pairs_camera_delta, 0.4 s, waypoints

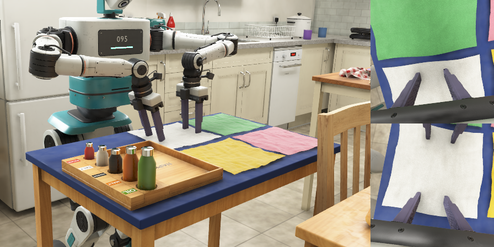R -108 42 1607, 20 87 45, 67 22 -71, 61. L 25 18 1724, 1 96 29, 66 22 -72, 61. Base. Camera 480, 3 -96 -26

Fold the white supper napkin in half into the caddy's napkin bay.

R: position x=+0 y=+3 z=+1 grip=-4 | L: position x=+0 y=+2 z=+0 grip=-4 | base forward=+0 left=+0 turn_left=+0.0
